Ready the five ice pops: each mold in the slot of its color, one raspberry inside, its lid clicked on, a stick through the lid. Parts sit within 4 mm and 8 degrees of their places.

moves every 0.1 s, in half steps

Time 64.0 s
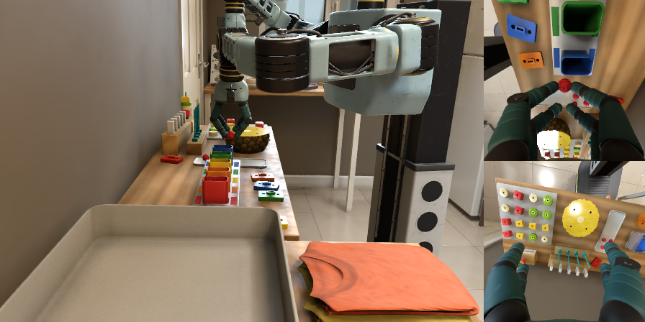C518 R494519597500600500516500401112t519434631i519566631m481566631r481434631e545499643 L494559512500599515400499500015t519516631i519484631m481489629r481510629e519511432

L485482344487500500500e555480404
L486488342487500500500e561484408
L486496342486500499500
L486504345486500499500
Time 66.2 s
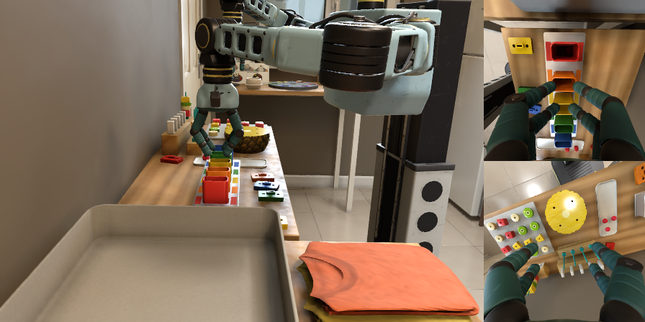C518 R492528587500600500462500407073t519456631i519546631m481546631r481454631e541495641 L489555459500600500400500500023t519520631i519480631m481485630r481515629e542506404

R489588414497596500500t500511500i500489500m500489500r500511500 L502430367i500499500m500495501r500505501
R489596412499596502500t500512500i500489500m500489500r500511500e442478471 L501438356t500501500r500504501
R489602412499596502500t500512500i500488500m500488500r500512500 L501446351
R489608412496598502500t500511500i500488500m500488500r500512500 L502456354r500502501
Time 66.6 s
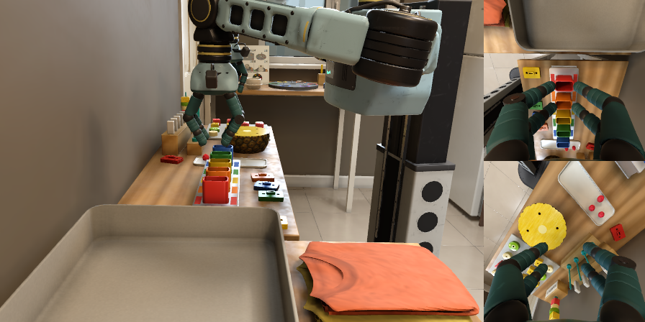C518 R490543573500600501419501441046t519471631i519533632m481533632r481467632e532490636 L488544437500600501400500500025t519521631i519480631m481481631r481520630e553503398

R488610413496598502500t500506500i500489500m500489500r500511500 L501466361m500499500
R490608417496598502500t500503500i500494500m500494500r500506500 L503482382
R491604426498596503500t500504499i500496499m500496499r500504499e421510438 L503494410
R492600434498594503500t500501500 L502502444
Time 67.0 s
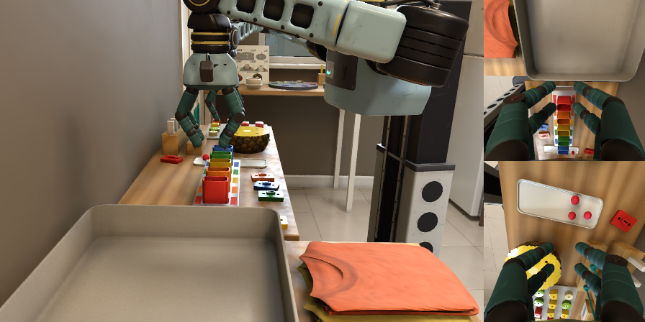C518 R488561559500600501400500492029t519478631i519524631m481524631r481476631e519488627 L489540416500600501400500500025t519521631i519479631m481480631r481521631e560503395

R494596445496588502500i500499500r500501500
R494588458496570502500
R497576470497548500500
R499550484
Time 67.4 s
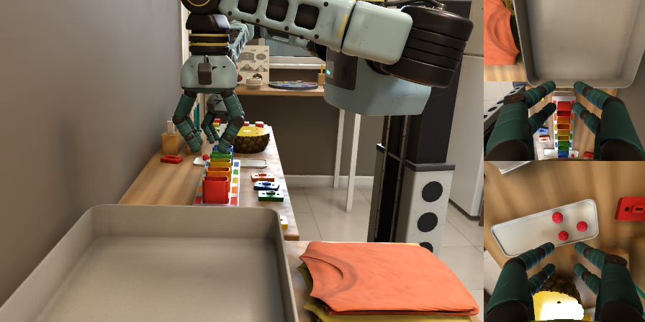C518 R486574552500600501405500532028t519478631i519523631m481522631r481477631e509492618 L488541413500600500400500500025t519521631i519479631m481480631r481521631e561503395

R500526493
hold
hold
R502500501499500502500
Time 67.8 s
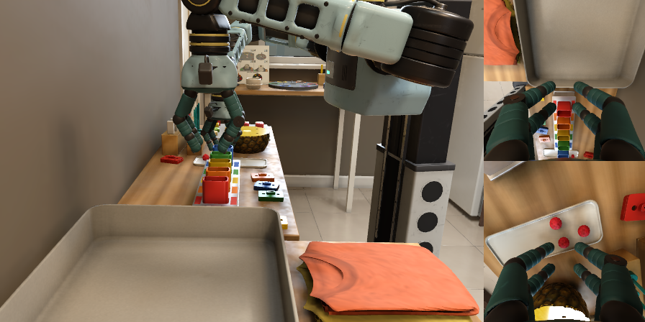C518 R486579550500600500408500538028t519478631i519523631m481522631r481477631e508494617 L489541413500600500400500500025t519521631i519479631m481480631r481521631e561503395

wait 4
R503498502
L502498504
hold
hold
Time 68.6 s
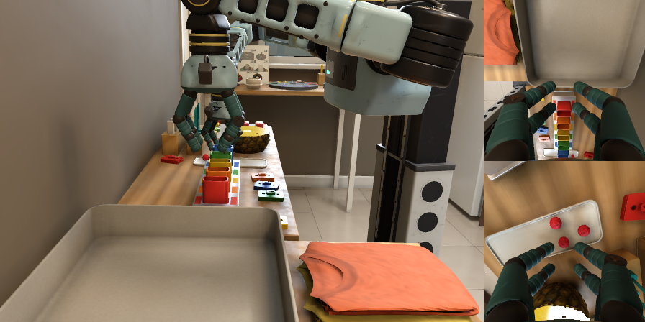C518 R486579550500600500408500538028t519478631i519523631m481522631r481477631e508494617 L488541413500600500400500500025t519521631i519479631m481480631r481521631e561503395

hold
hold
R505512506
R507526510
R507532510e499524504
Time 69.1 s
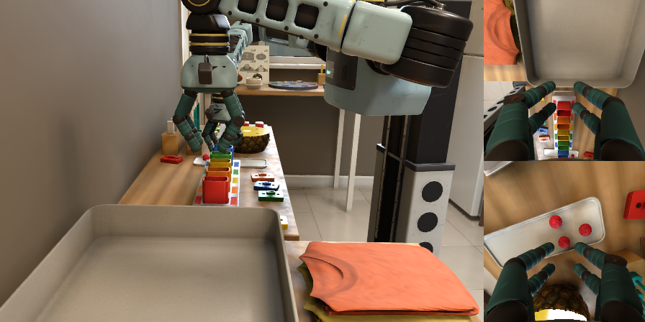C518 R487581551500600500408500538028t519478631i519523631m481522631r481477631e508494618 L488541413500600500400500500025t519521631i519479631m481480631r481521631e561503395

R502530507e498528503
hold
R502510501
hold
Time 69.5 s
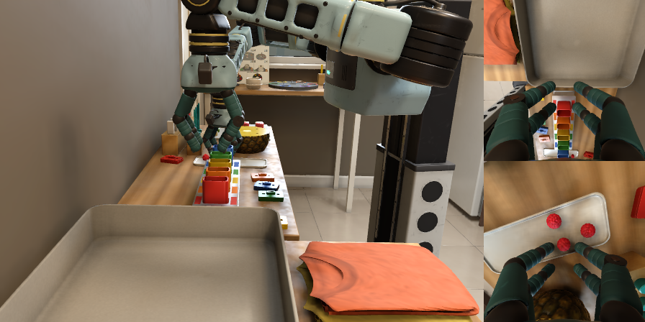C518 R487585551500600500408500538028t519478631i519523631m481522631r481477631e508498618 L488541413500600500400500500025t519521631i519479631m481480631r481521631e561503395

hold
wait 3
R502500501t500505500i500494500m500496501r500506500
R500502500
Rt500506500i500494500m500496500r500506500
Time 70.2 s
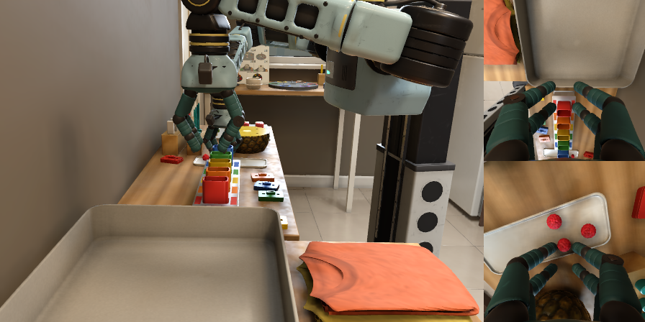C518 R487585551500600500408500538020t519482631i519518631m481519631r481482631e508498618 L488541413500600500400500500025t519521631i519479631m481480631r481521631e561503395

Rt500502500i500498500m500497500r500502500
Rt500504499i500494498m500494498r500506498
R503496500m500494498
R504472498i500494498r500505498
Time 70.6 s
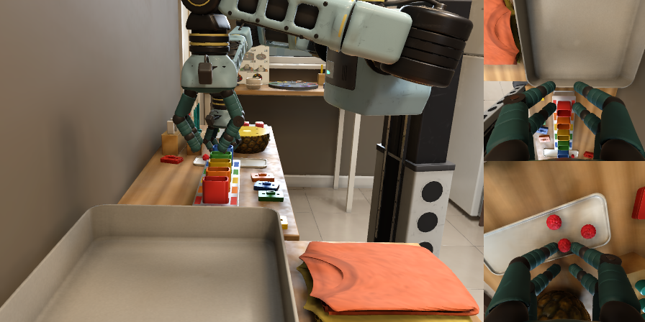C518 R487585551500600500408500538015t519484631i519516631m481515630r481486630e508498618 L488541413500600500400500500025t519521631i519479631m481480631r481521631e561503395

R503446490t500504498
R504420461t500504499 L503498502
R507410428m500499500
R509412392e456456415
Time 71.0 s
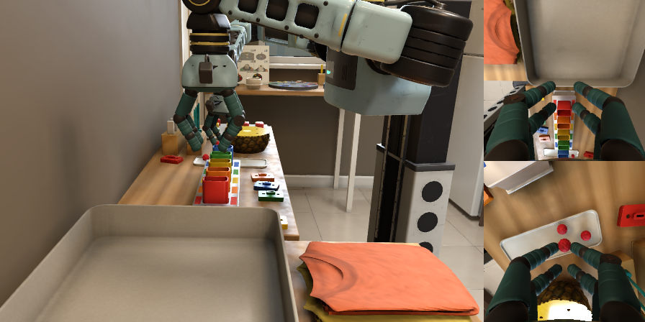C518 R487573544499600500408499539014t519485631i519516631m481512629r481489629e507494616 L489540413500600500400500500025t519521631i519479631m481480631r481521631e561503395

R509422367e450454390
R510434353
R512444347
R513454345
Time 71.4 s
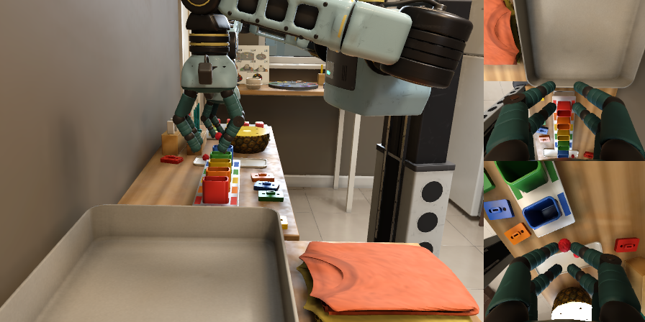C518 R488563523500600501408499538014t519485631i519516631m481512629r481489629e499487596 L488541413500600500400500500025t519521631i519479631m481480631r481521631e561503395

R512466347
R512482364498500499500e488500369
R510500387
R507520428
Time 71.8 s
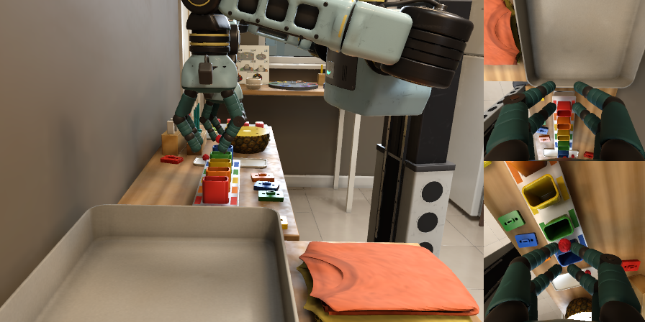C518 R490559500501600501408500539014t519485631i519516631m481512629r481489629e496487574 L489541413500600500400500500025t519521631i519479631m481480631r481521631e561503395

R503536462
R501534488
hold
hold
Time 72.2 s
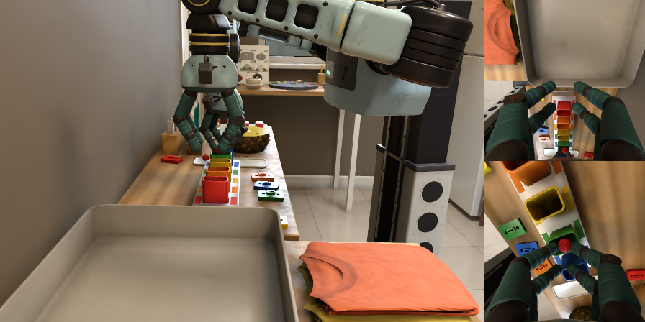C518 R491564495500600500408500539014t519485631i519516631m481512629r481489629e496490569 L488541413500600500400500500025t519521631i519479631m481480631r481521631e561503395

hold
hold
hold
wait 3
Rt500502499i500498499
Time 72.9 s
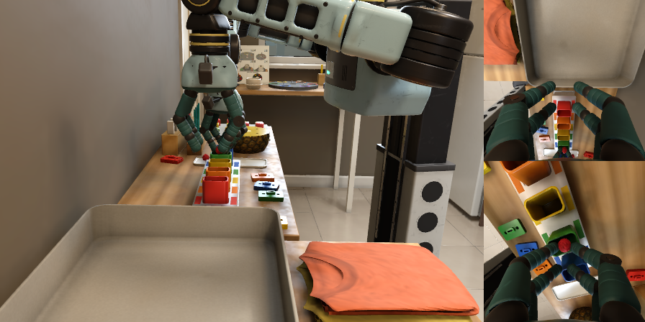C518 R490564495500600500408500538014t519485631i519516631m481512629r481489629e496490569 L489541413500600500400500500025t519521631i519479631m481480631r481521631e561503395

R502496501t500499500i500499500
R501482506t500498500i500502500m500502500r500498500
R498468513500498500500t500496500i500504500m500505500r500495500
R492466541506490499500t500493500i500507500m500507501r500492501
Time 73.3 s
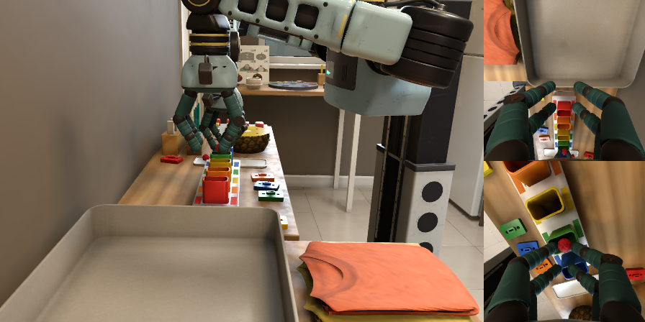C518 R490563495500600500408500538018t519483631i519517631m481513629r481488629e496489570 L489541413500600500400500500025t519521631i519479631m481480631r481521631e561503395

R483476572511482496500t500495500i500505500m500507501r500492501
R474492605514476495500m500506501r500494501e501492568
R467506628516476495500r500496501e503496582
R466518639516474495500e507502588
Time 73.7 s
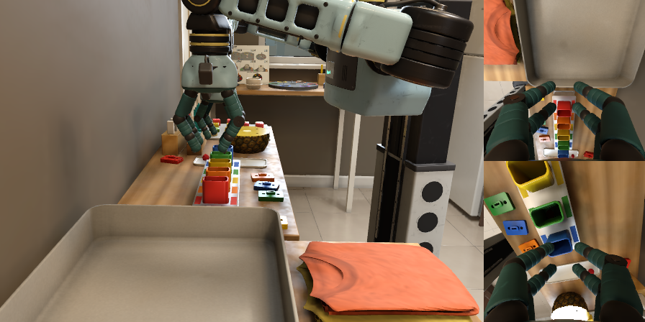C518 R486560509502600506404500528028t519478631i519523631m481521630r481480630e496487580 L489541413500600500400500500025t519521631i519479631m481480631r481521631e561503395

R465528644516476495500r500498501e510510590
R466538642517476498500e514514585
R466546639517476498500e517514580
R467556630518474499500
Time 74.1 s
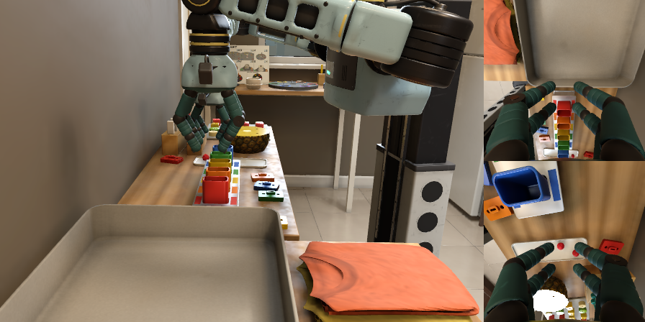C518 R480565532502599515401500514029t519478631i519523631m481521631r481478631e498489595 L489541413500600500400500500025t519521631i519479631m481480631r481521631e561503395

R472564617518474499500
R480566587513478500500
R487560558510486500500
R494542531
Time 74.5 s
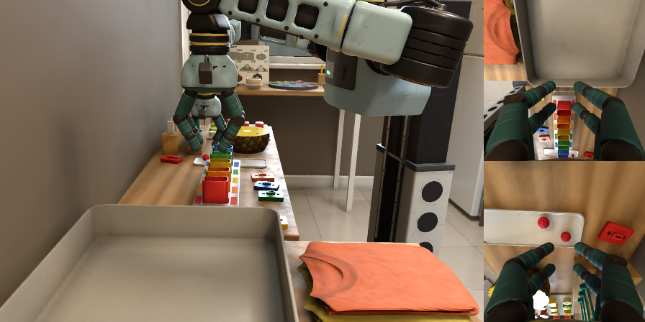C518 R476575548501597523400500502029t519478631i519523631m481521631r481478631e500493602 L489540413500600500400500500025t519521631i519479631m481480631r481521631e561503395

R499522514
hold
hold
hold
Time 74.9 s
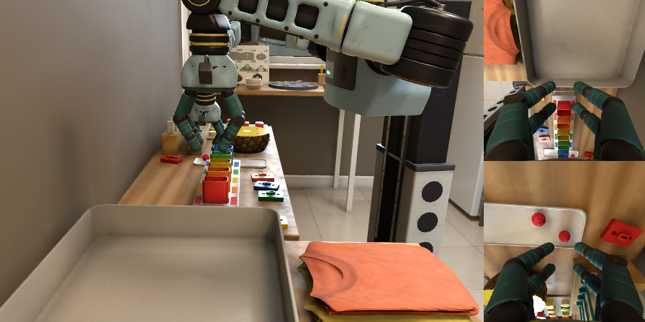C518 R476578550500597525400500501029t519478631i519523631m481521631r481478631e500494603 L489541413500600500400500500025t519521631i519479631m481480631r481521631e561503395

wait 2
R502512501
R501526498
R501532498
R500530500
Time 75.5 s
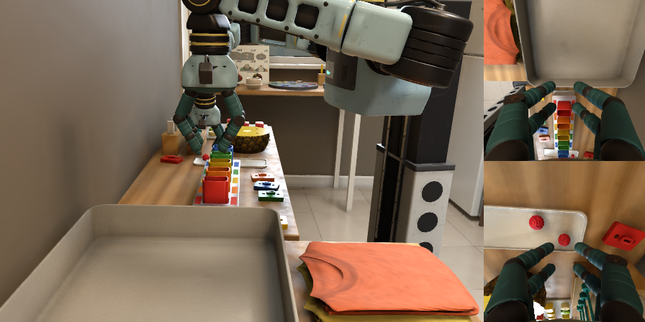C518 R475581550500597525400500501029t519478631i519523631m481521631r481478631e499496602 L489541413500600500400500500025t519521631i519479631m481480631r481521631e561503395

hold
R503510502
R503502502
hold
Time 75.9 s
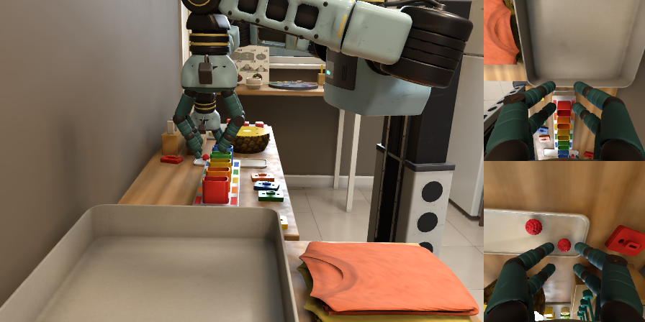C518 R475584549500597525400500501029t519478631i519523631m481521631r481478631e499497601 L489541413500600500400500500025t519521631i519479631m481480631r481521631e561503395

hold
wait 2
R502502501t500505500i500495500m500496501r500505500
hold
Rt500505500i500495500m500496500r500505500
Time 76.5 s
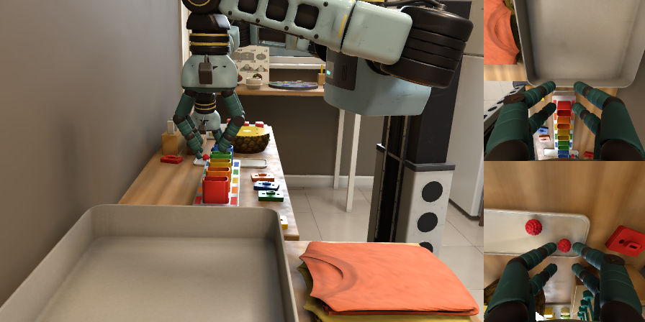C518 R476584549500597525400500501022t519481631i519520631m481519631r481481631e499497601 L489541413500600500400500500025t519521631i519479631m481480631r481521631e561503395

Rt500504500i500495500m500495500r500505500
Rt500503499i500496499m500495499r500505499
R502496501t500503498i500495498m500495498r500505498
R503470500t500504498i500494498m500495498r500505498e503480500
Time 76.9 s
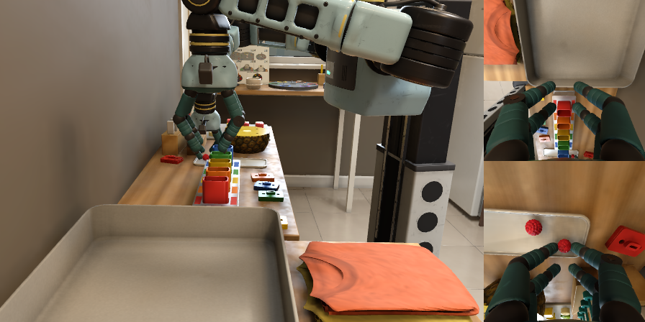C518 R476584549500597525400500501016t519484630i519516631m481513630r481487630e499497601 L489541413500600500400500500025t519521631i519479631m481480631r481521631e561503395

R504440488t500504499
R510412460494500501500
R518402426490500500500
R523408392486500499500
